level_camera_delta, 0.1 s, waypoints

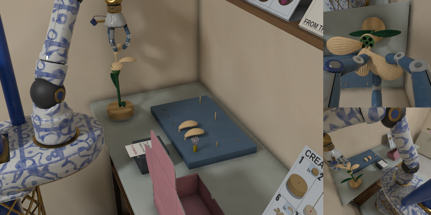R -215 638 1681, 0 100 -5, 29 5 96, 34, tips 0 -24 147, 22 12 147, -22 12 147. Base. Camera 958, -2 49 87, 100 4 0

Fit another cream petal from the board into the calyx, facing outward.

R500499500501500500485t500500500i488499496m512499496 B500500500
